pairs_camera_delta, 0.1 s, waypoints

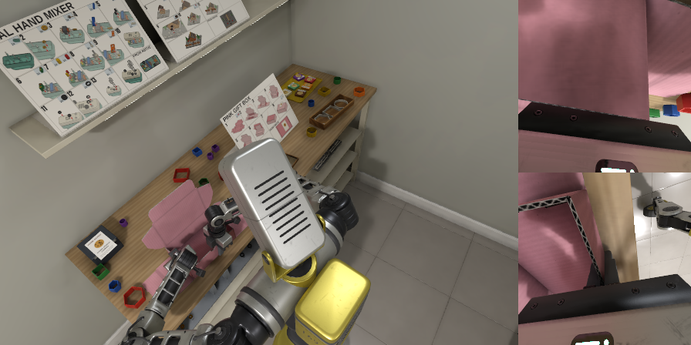R -155 309 1250, -1 75 66, 75 44 -50, 3. L -324 340 1236, -39 24 89, -66 60 -45, 3. Base. Camera 1133, -10 -66 -74

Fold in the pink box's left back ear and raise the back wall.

R: position x=+2 y=+3 z=+5 rotation rx=+0.2 ry=+0.6 rz=+0.2 grip=-3 | L: position x=+3 y=+8 z=+8 rotation rx=-0.5 ry=+0.5 rz=-0.5 grip=-2 | base forward=+0 left=+0 turn_left=+0.0
